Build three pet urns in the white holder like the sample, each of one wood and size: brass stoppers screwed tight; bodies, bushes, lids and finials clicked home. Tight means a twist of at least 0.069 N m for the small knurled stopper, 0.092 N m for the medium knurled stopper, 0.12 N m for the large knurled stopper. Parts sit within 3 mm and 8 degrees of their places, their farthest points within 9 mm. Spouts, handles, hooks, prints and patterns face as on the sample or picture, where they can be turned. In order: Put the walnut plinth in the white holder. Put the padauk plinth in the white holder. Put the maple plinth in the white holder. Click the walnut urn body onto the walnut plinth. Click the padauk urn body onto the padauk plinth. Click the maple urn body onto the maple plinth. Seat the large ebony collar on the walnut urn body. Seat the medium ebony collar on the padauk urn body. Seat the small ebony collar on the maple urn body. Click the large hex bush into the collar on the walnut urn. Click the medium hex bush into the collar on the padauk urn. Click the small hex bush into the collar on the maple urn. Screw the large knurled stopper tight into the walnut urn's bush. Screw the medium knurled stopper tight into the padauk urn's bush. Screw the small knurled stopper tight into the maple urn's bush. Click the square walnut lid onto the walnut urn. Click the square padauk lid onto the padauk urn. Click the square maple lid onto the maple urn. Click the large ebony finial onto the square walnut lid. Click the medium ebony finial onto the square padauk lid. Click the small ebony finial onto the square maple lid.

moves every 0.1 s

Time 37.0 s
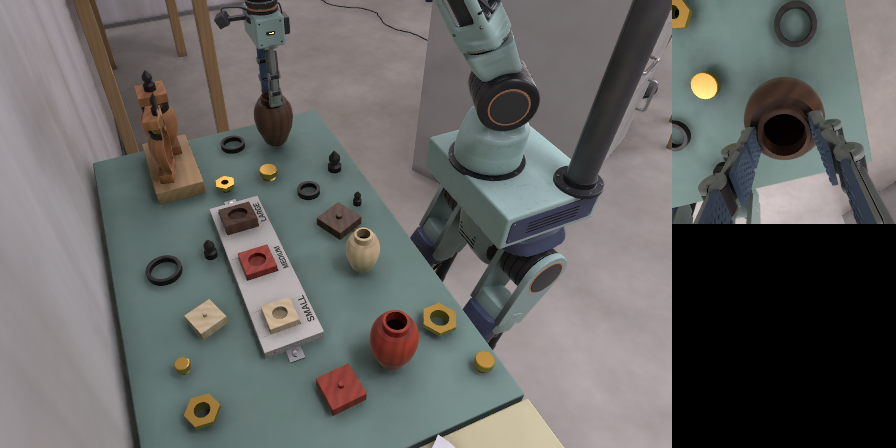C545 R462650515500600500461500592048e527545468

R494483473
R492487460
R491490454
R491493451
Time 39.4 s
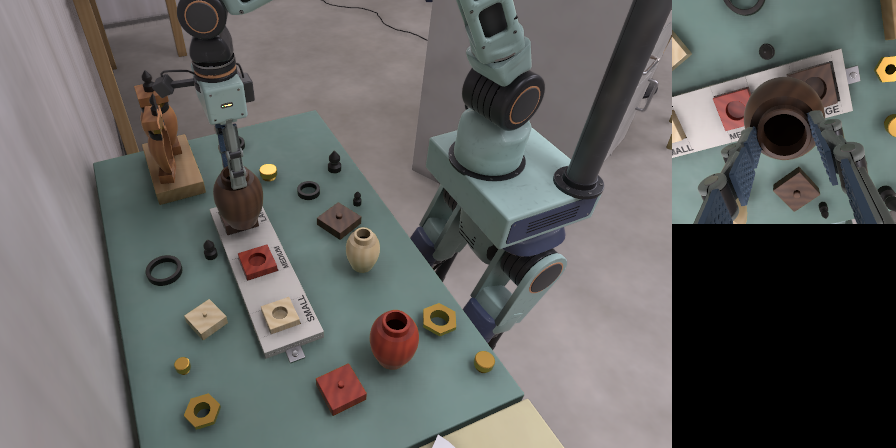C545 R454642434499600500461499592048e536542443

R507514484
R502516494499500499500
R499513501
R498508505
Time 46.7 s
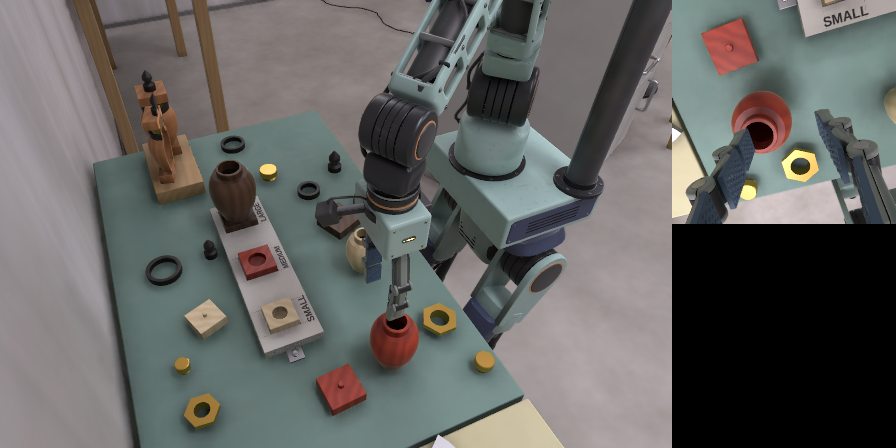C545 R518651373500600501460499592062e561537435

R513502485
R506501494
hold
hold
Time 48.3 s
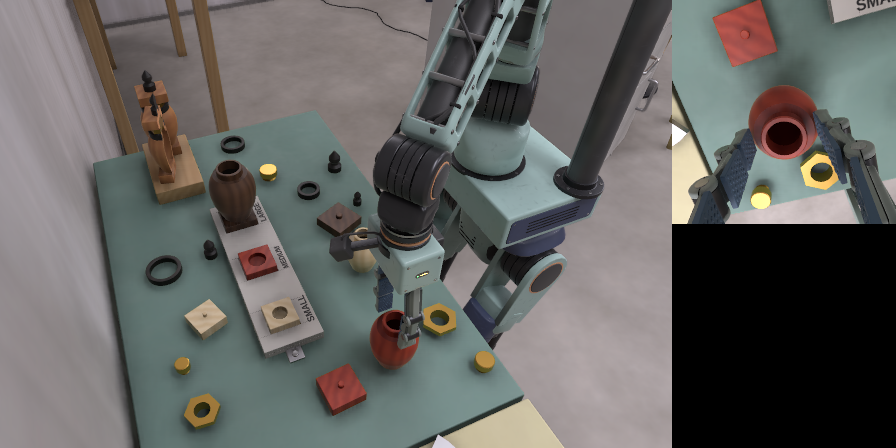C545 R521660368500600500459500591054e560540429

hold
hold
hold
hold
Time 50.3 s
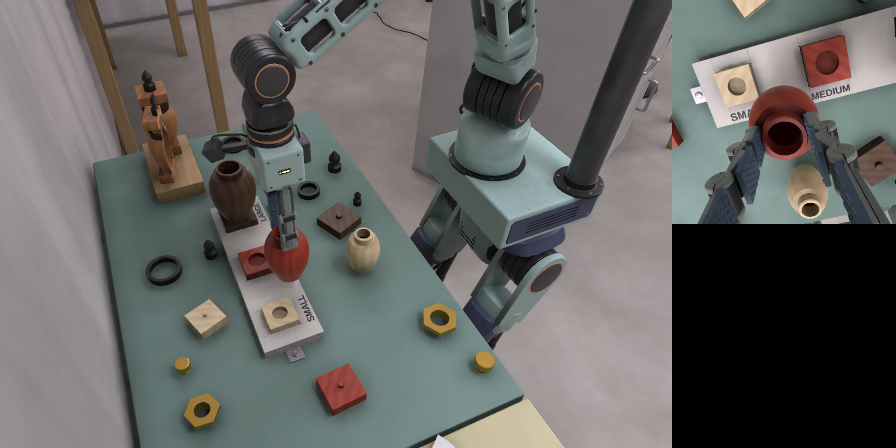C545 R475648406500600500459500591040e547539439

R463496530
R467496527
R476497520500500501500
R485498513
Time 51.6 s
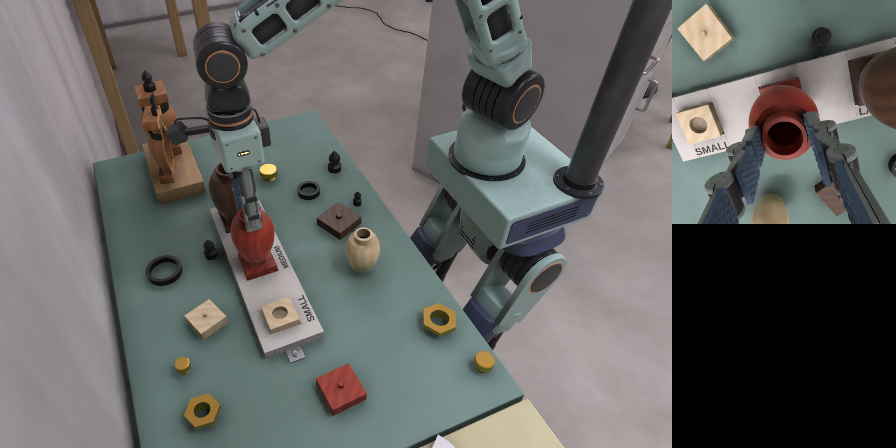C545 R461650417500600501460500591040e538543438

R500510500
R500509500
R500509500
R500508500
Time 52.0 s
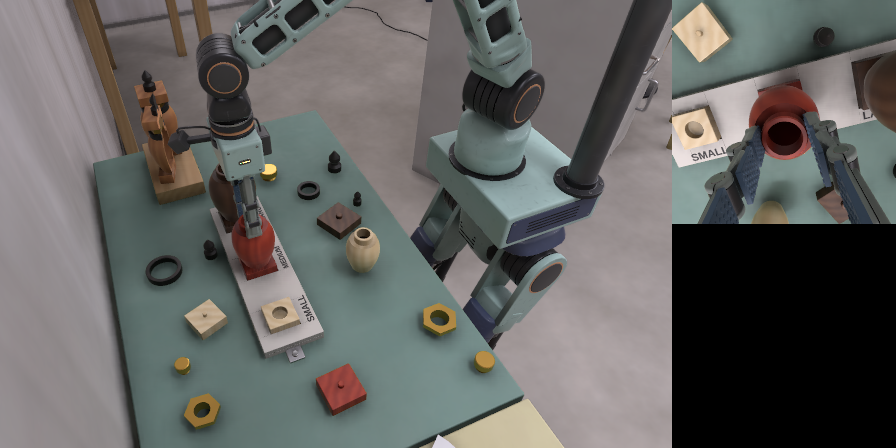C545 R461654417499600500460499591040e537544437

R500509500
hold
hold
R501512500
R500515500
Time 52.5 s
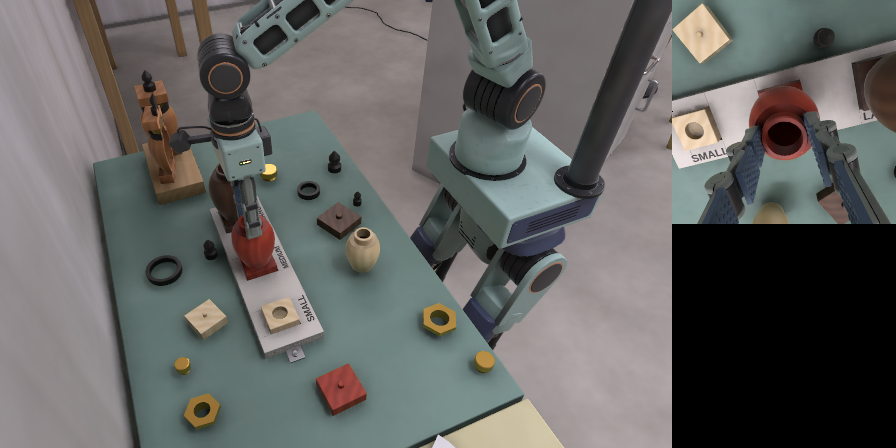C545 R461654417499600500460500592040e537544437

R501517500500500499500
R500518500
R500519500
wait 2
R500510500
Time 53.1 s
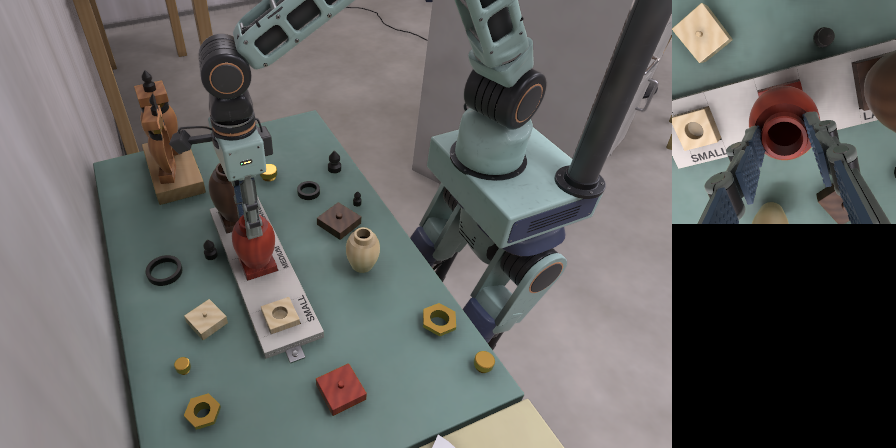C545 R461654417499600500460500592040e536544436

R500503500500500499513
R500501500
hold
R500500500
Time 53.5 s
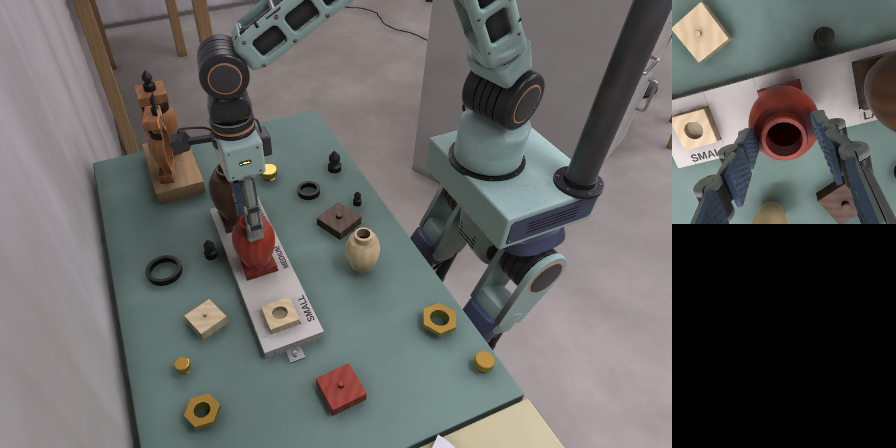C545 R461655417500600500460500592053e537544437

hold
hold
R501491500
R503483500
R511484500
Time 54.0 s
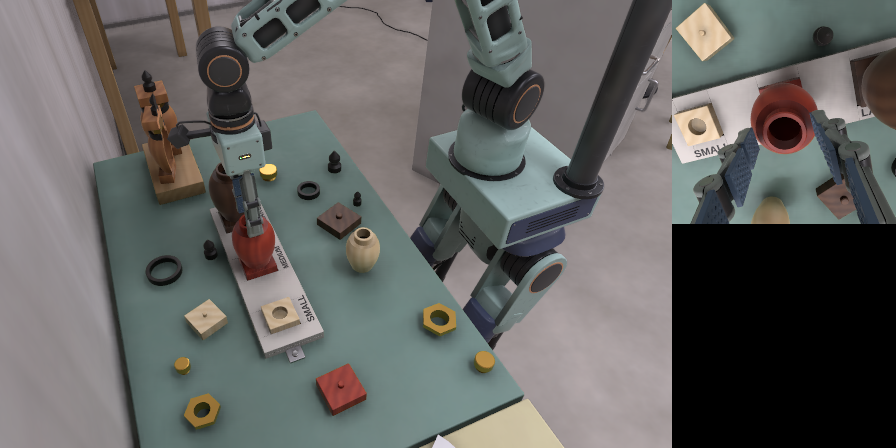C545 R462651417500600500460500592053e538543438

R522490501
R534498502
R544504502
R549508501
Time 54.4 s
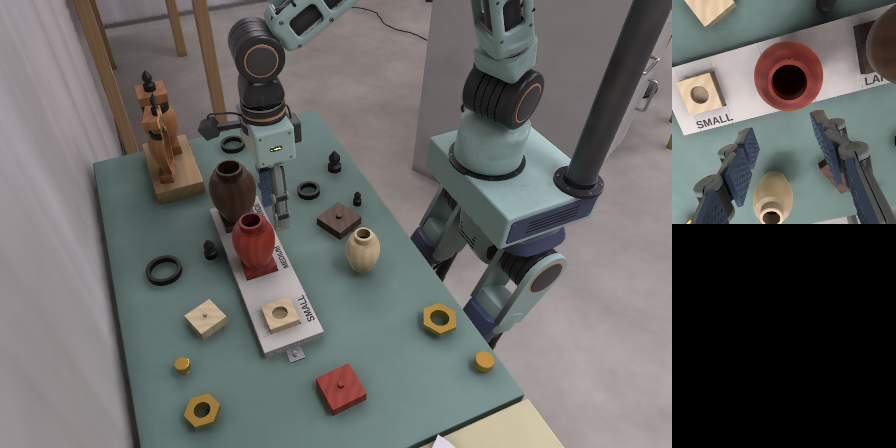C545 R476649417499600500460500592053e549537444

R549509501
R548509502501500499500
R548508502
R545507501
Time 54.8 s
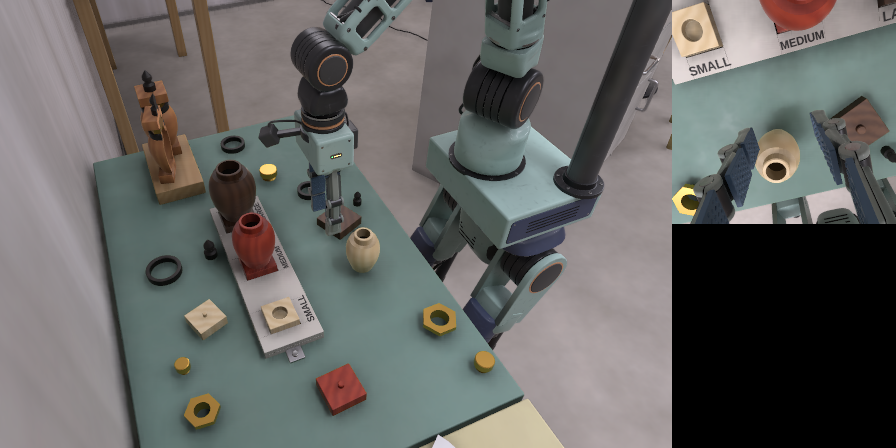C545 R494653418499600500460499592053e561533453

R541507501
R530505501
R518503501
R509502500
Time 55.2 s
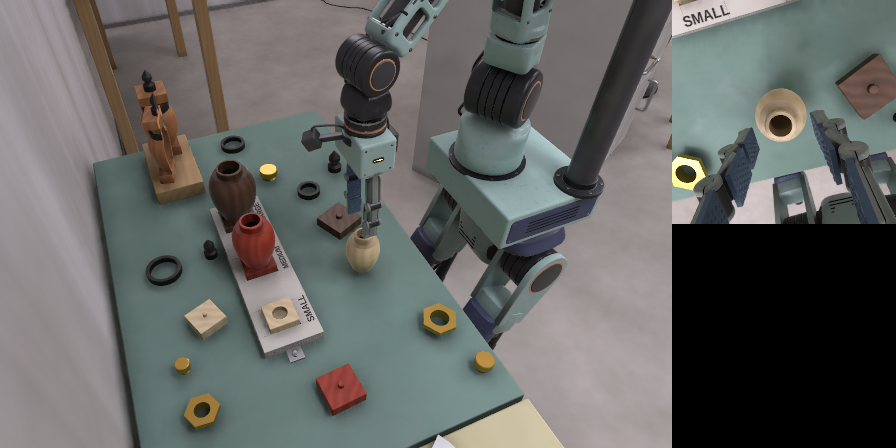C545 R510655419499600500460500592053e567532459

hold
hold
hold
R499510499
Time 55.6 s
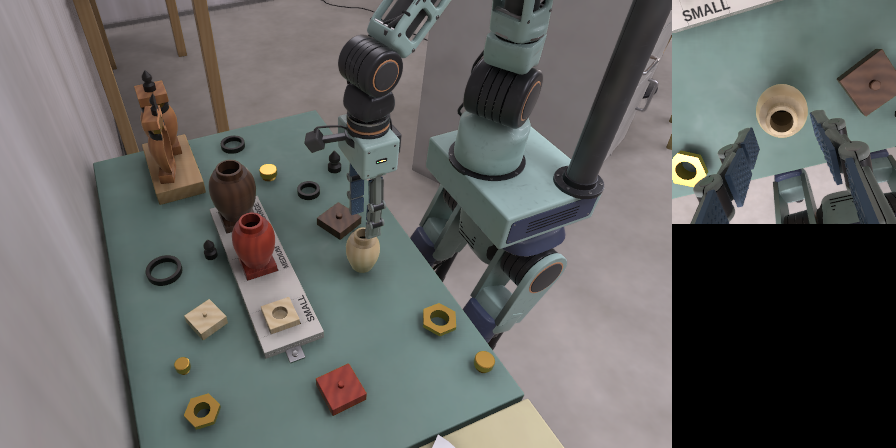C545 R511655419500600500460500591053e568532459

R498519498
R498521498
R500516499
R501509500
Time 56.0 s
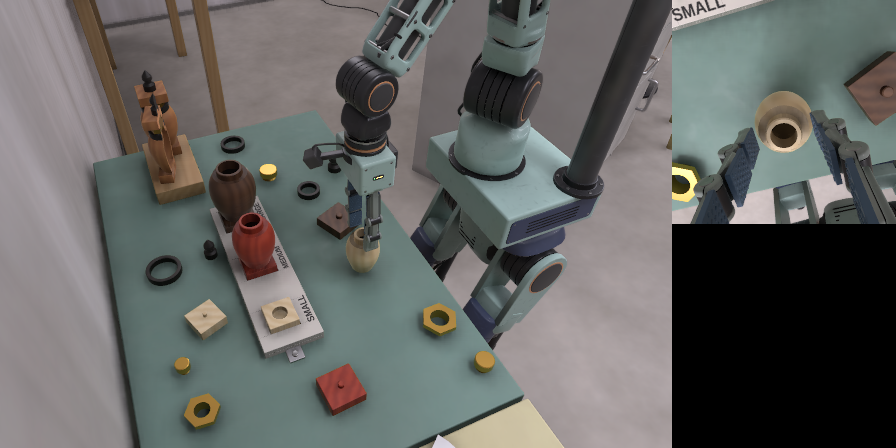C545 R511663418500600501460500591053e563533453

hold
hold
R500500500500501500469
hold
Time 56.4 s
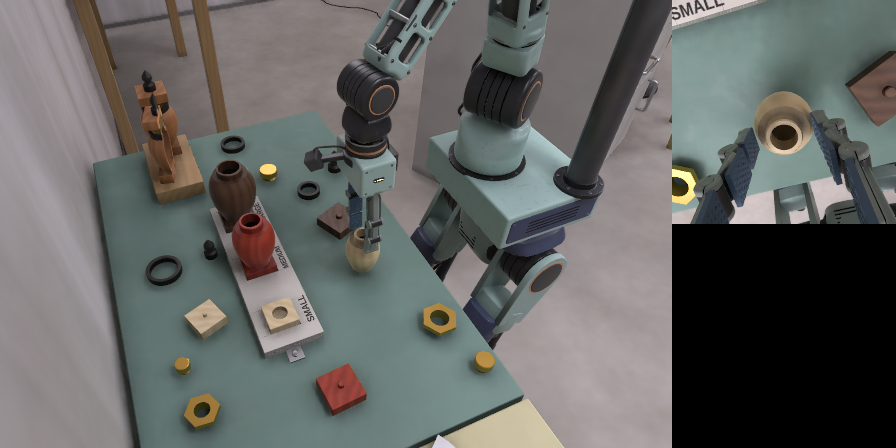C545 R511664418500600500460500592052e563533453

hold
hold
hold
hold
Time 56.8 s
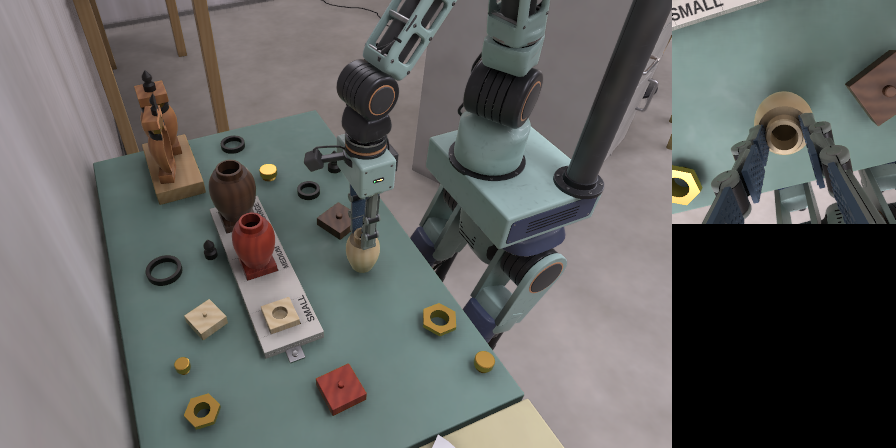C545 R511664418500600500460500592032e563533453

hold
hold
R499490499
R495480496
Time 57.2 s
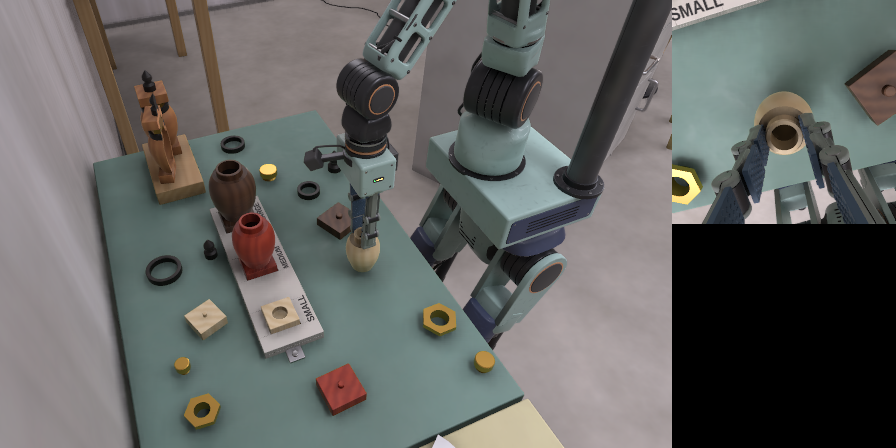C545 R510663418500600500460500592032e563533454

R485480488
R474485479
R465489470
R460492466499499500500
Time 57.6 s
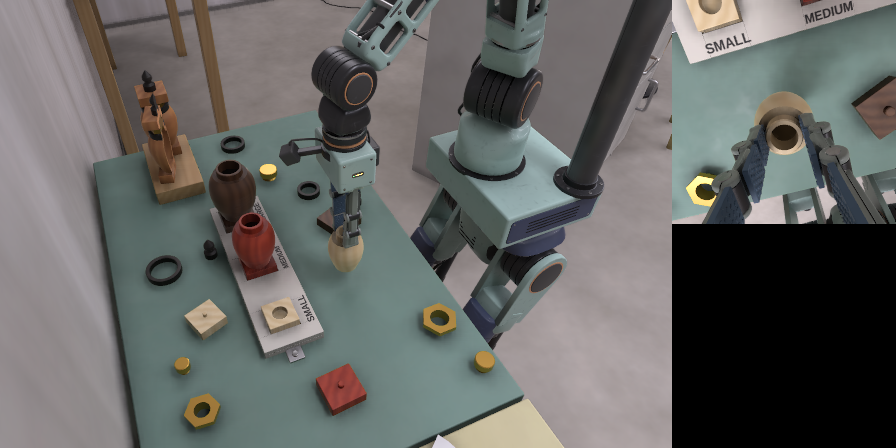C545 R501655409501600501461500592032e559534449

R459493466
R459493466e476515468
R460493467
R463495469
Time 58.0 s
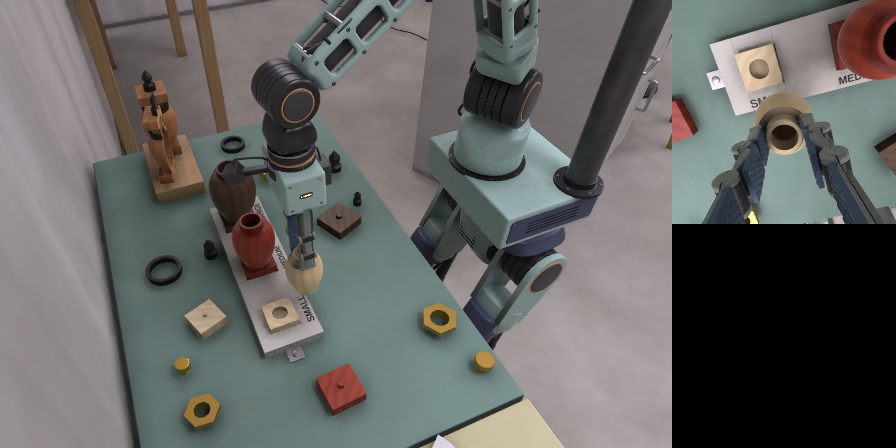C545 R485652396501600500460500592032e548540435

R472496478
R482497486
R492498493
hold
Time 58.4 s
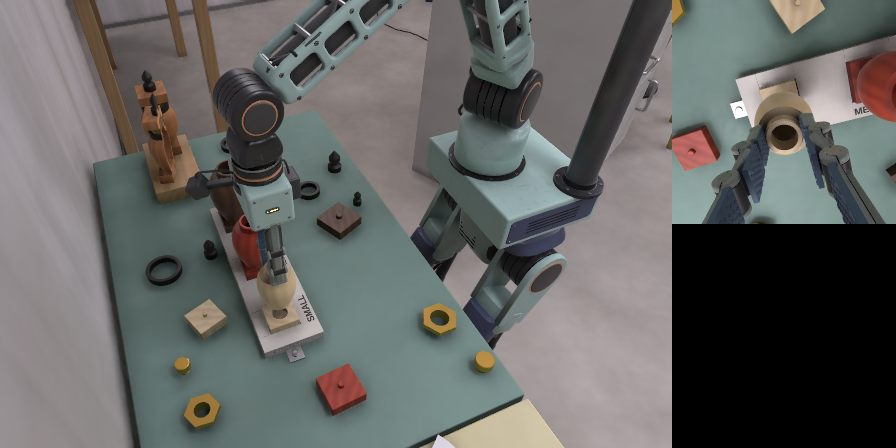C545 R474651387501600500460500592032e542545429

hold
hold
hold
hold
R500506499
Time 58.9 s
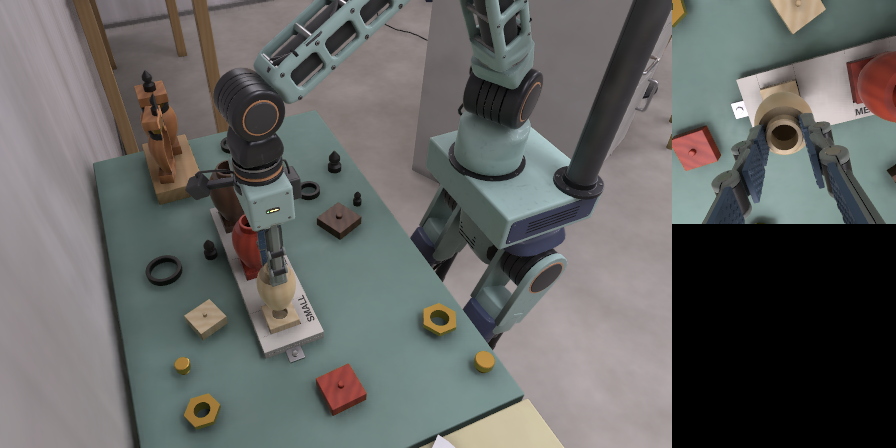C545 R475651387500600500460500592032e542544429

R500512499
R500514499
R500511499
R500510500
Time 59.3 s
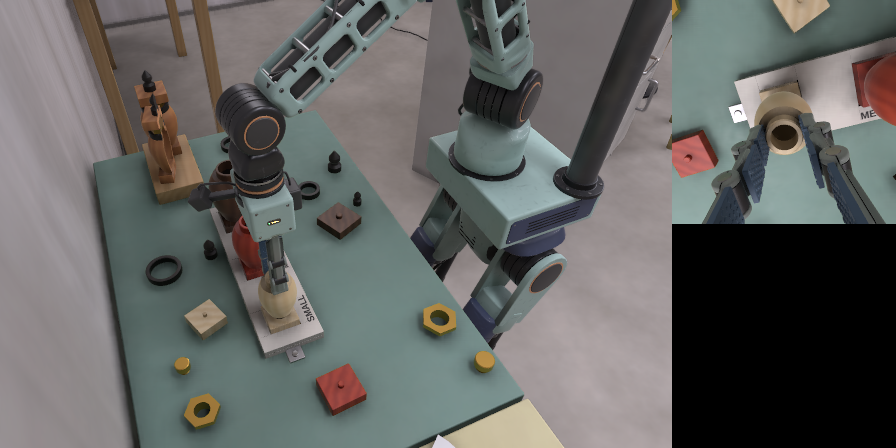C545 R475656387500600500460500592032e541546427

R500510500
R500509500
R500508500
R500509501
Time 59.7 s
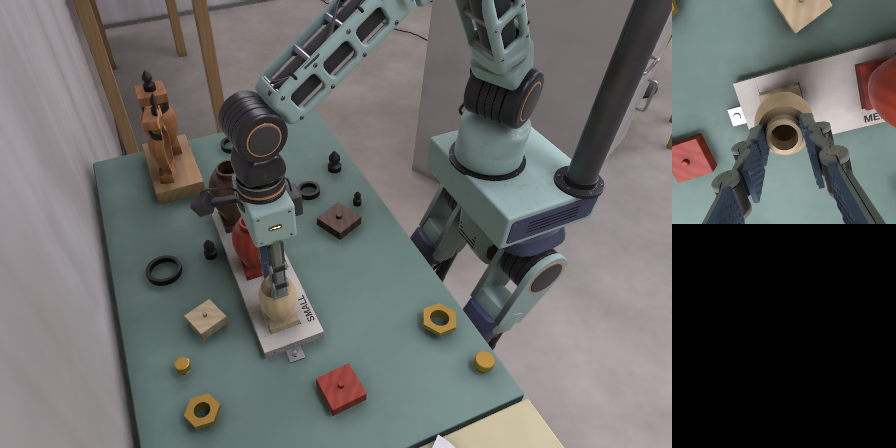C545 R475658387500600500460500592032e540546427

R500509501
hold
hold
R500512501
R500516501
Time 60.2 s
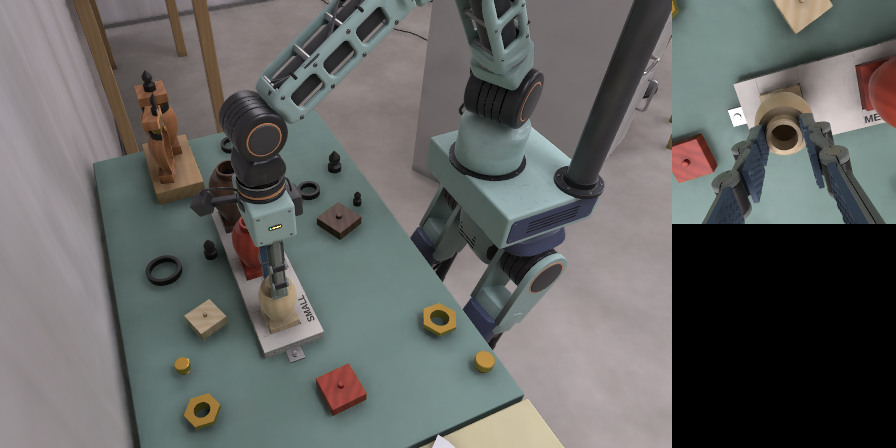C545 R474658387500600499460501592032e540546427

R501518500501500499500
R501520501
R500520501
hold
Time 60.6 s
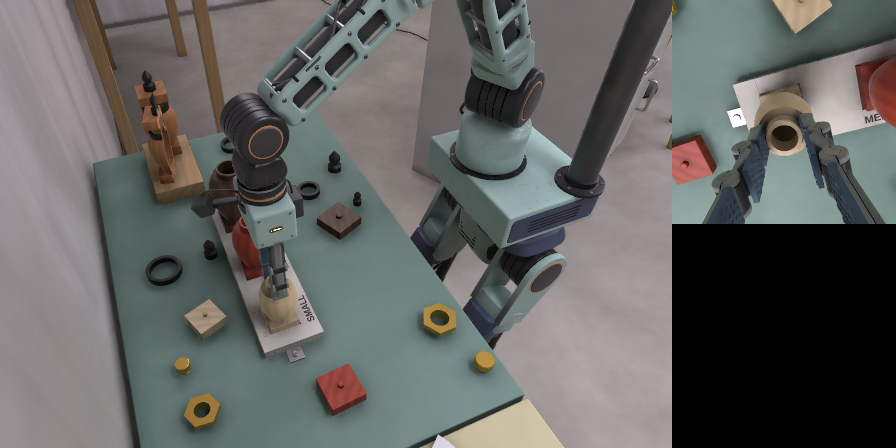C545 R475659386499600500460500592032e540547426

hold
R500511501
R500503501500500499514
R500501501
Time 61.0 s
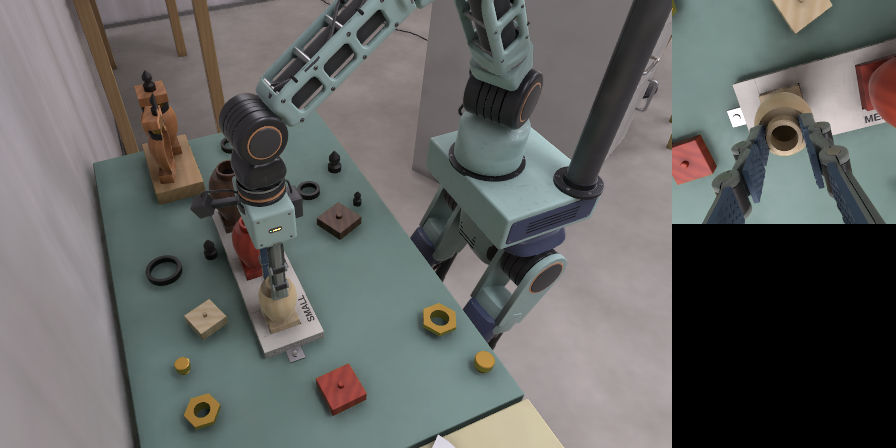C545 R475659386500600500460500592033e540547427

R500500501500500499500
hold
hold
hold
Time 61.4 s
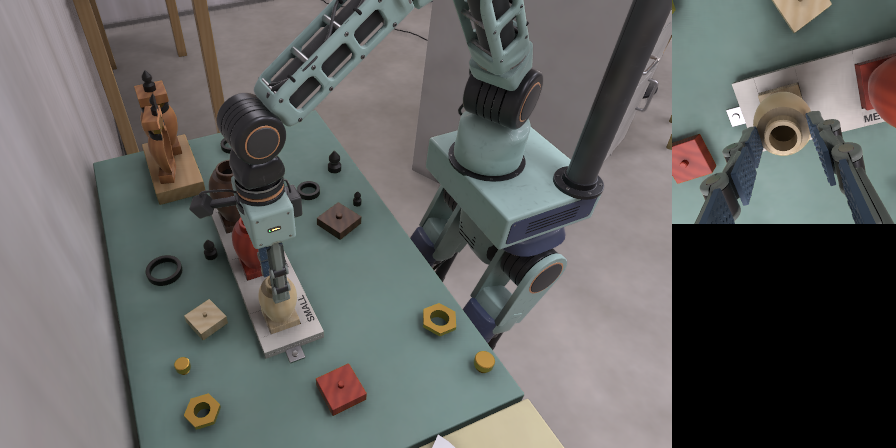C545 R474659387500600500460500592046e540547427

R500491500
R498482501
R491478505
R482482510
